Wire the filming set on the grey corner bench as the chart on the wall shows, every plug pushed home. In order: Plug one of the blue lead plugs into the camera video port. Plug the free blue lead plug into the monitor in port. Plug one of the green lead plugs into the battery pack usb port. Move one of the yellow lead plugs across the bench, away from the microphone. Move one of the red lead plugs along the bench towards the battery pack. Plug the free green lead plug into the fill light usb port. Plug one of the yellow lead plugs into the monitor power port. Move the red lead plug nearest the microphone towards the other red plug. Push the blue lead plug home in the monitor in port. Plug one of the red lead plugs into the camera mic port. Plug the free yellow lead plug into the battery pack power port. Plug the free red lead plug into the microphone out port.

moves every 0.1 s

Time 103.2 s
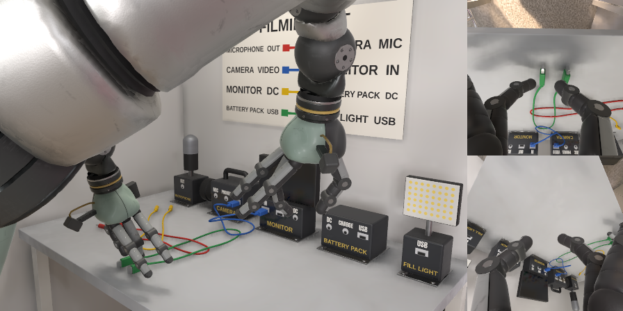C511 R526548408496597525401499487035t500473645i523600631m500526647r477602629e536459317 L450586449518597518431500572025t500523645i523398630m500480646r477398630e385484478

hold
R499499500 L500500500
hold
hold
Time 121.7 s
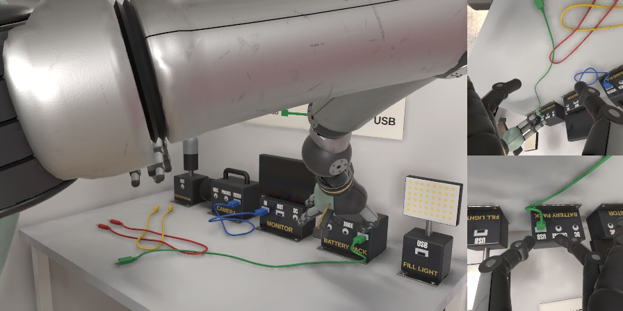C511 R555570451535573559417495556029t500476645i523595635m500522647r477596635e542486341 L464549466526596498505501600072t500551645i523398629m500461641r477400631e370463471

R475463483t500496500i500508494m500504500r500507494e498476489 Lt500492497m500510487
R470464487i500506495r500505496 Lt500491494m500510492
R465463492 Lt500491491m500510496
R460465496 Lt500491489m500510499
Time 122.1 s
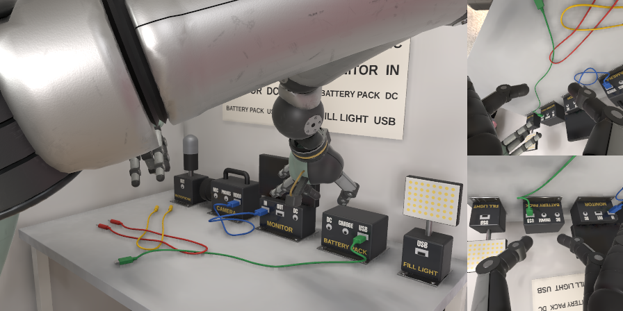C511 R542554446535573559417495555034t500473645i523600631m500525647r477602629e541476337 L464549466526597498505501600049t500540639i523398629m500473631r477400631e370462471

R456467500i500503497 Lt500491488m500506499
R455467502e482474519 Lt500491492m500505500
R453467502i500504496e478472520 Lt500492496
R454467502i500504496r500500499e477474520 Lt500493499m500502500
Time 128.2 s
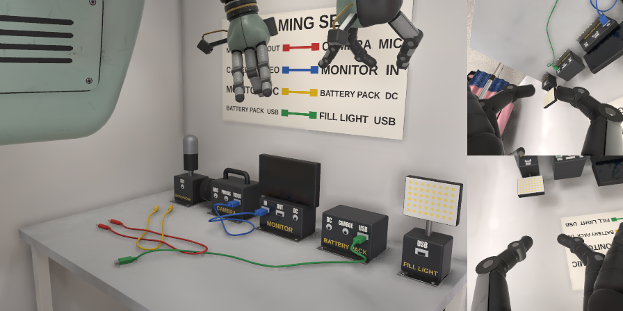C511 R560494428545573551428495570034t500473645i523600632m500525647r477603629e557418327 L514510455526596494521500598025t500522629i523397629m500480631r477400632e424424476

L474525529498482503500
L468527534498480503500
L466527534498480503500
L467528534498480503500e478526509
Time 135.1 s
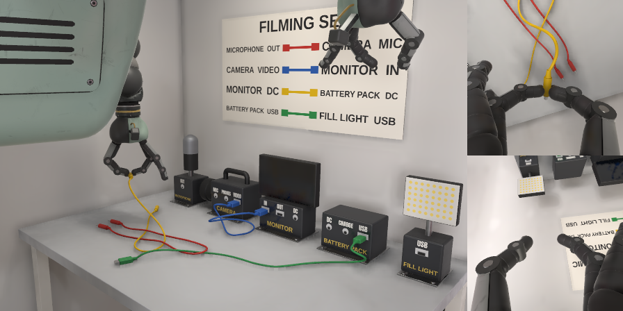C511 R560494428545573551428495570034t500473645i523600632m500525647r477603629e557418326 L436562512500600500405500468005t500514629i523422645m500492631r477417644e377465477

L476521469500484499500r500500499
L476520469500483499500r500504502
L476520469500483499500
L477521469499484500500
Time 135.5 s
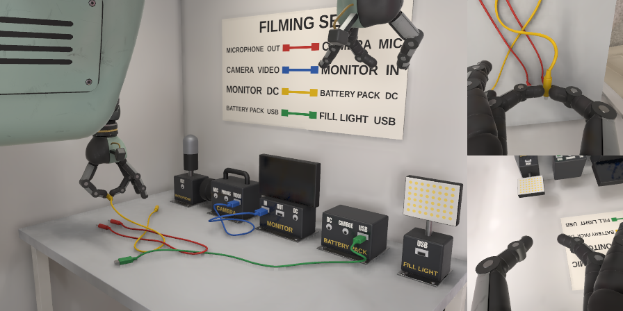C511 R560494428545573551428495570034t500473645i523600632m500525647r477603629e557419326 L424573498500600500418500443005t500514629i523422645m500492631r477420644e366467470

L478522471499486500500
L480523474500487499500
L483525479500491499500e493504492
L486527483500494500500e499503499
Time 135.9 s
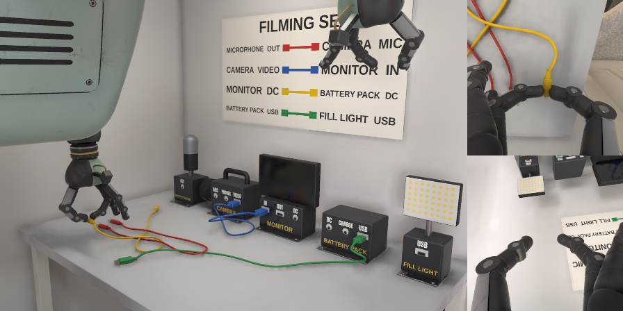C511 R560494427545573551428495570034t500473645i523600632m500525647r477603629e557419326 L415584488500600500429500430005t500514629i523422645m500492631r477421645e360468466

L491526488e506501505
L492526490
L495521494
L498515497t500491494m500512493r500501500
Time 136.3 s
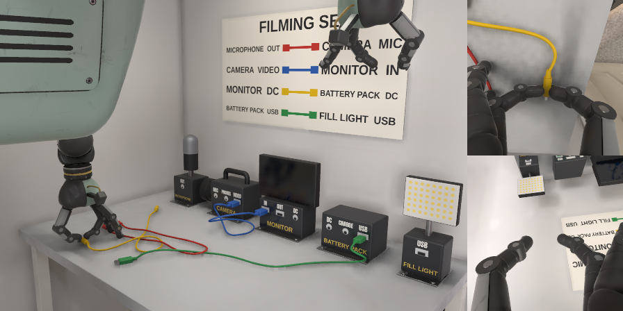C511 R560494427545573551428495570034t500473645i523600632m500525647r477603629e557418327 L413594485500600501430501429005t500514629i523421644m500492631r477419644e362468467

L499512498t500496498m500505498r500502501
L499511499498500501500t500501500m500500501
Lm500499500r500503502
Lt500502500r500503502
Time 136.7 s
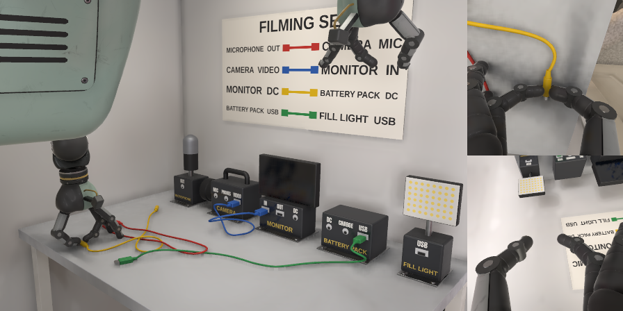C511 R560494427545573551428495570034t500473645i523600632m500525647r477603629e557419327 L412595485503600504430505429005t500514629i523419643m500491631r477416642e361468467

Lt500502500m500498499r500504502
Lt500504500m500496500
Lt500506500i500498499m500492500r500499500
Lt500508500i500490495m500490500r500495497
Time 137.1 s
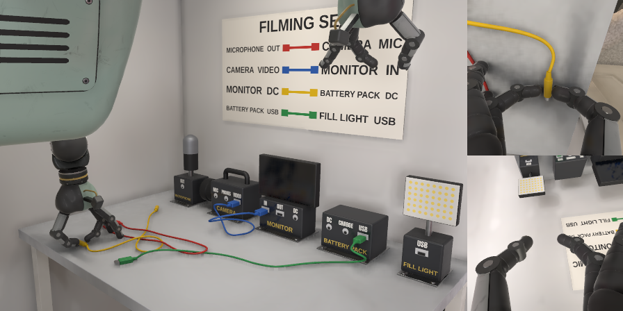C511 R560494427545573551428495570034t500473645i523600632m500525647r477603629e557419327 L412595485503600504430505429012t500518629i523418643m500487631r477416642e361468467

Lt500505500i500487493r500489493
Li500483490r500488492
Li500486489r500487490
Li500488490r500488490
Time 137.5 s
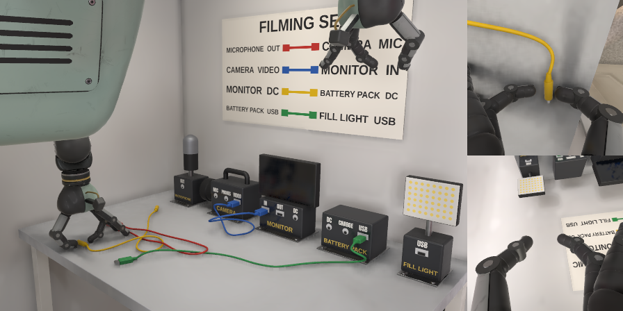C511 R560494428545573551428495570034t500473645i523600632m500525647r477603629e557419327 L412597485501600501430502429024t500522628i523400631m500481630r477400631e363468468

Li500489490r500491491
L501493500i500497498r500498498
L501484500t500500502i500502502m500498501r500502502
L502478506500499500500t500500501r500503503
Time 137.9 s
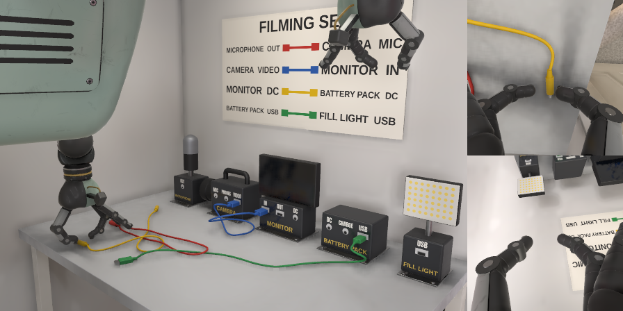C511 R560494428545573551428495570034t500473645i523600632m500525647r477603629e557419327 L413592486500600500430500429025t500523629i523395627m500480631r477396627e362468468

L504478514500498500500
L506482525500497500500
L509484535500496500500i500501501
L510489537500496501500
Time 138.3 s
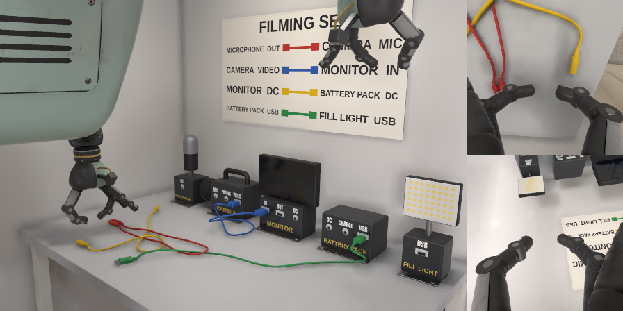C511 R560494427545573551428495570034t500473645i523600632m500525647r477603629e557418327 L416585498501600500434500425026t500523629i523397629m500479631r477397629e363468468

L511493537500497501500
L510499534500498500500
L508504530500498500500
L508510527
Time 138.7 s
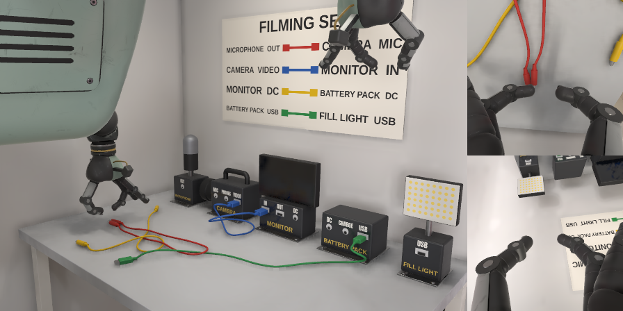C511 R560494428545573551428495570034t500473645i523600632m500525647r477603629e557418327 L420586513500600499436500423026t500523629i523397629m500479631r477397629e373468474

L508513524
L505510515
L502503505
hold
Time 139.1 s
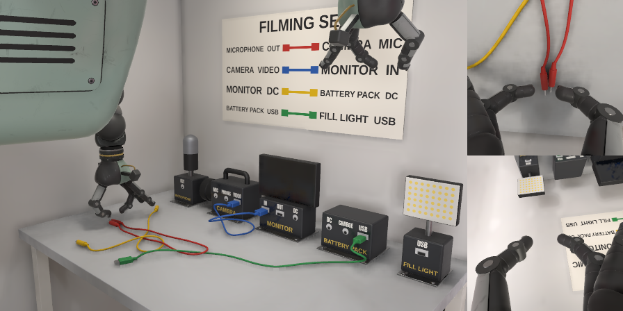C511 R560494428545573551428495570034t500473645i523600632m500525647r477603629e557418326 L422590519500600499436499423026t500523629i523397629m500479631r477397629e380470478

R499499497
L499498497
L499496484498501502500
L498493468495501504500
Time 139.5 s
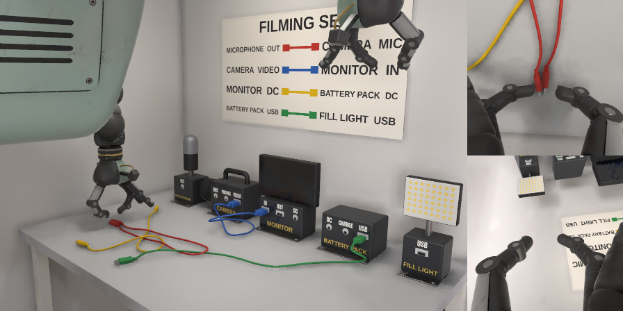C511 R560494428545573551428495570034t500473645i523600632m500525647r477603629e557418326 L422589516499600498436498423026t500523629i523397629m500479631r477397629e379470478

L497491458493501504500
L496490455493502504500
L497490455492502504500
L497492457492502505500
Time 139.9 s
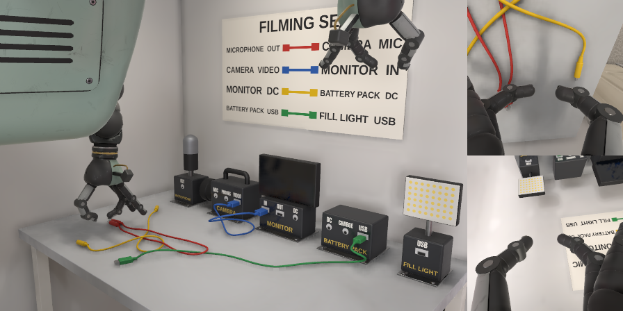C511 R560494427545573551428495570034t500473645i523600632m500525647r477603629e557418326 L420585498493599488435486426026t500523629i523397629m500479631r477397629e375469476

L497495462493502505500
L498499469494501503500
L499505479496500502500
L499511490
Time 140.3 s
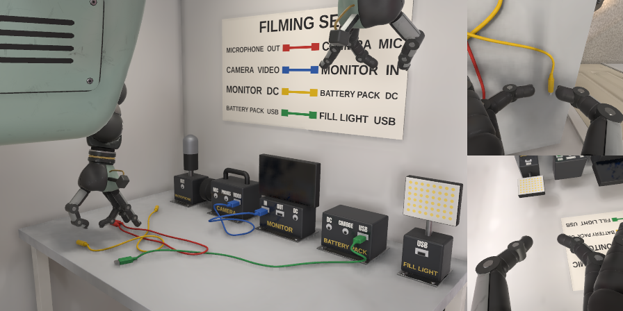C511 R560494428545573551428495570034t500473645i523600632m500525647r477603629e557419327 L419586484487597480434476428026t500523629i523397629m500479631r477397629e375469476

L499513497
L498511500
L493506503
L488502506
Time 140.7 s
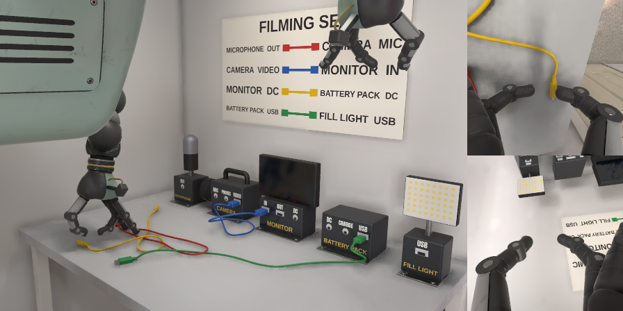C511 R560494428545573551428495570034t500473645i523600632m500525647r477603629e557418327 L418590485487597480434476428026t500523629i523397629m500479631r477397629e377471476

L484499506
L484498506
L483499504
L483500502
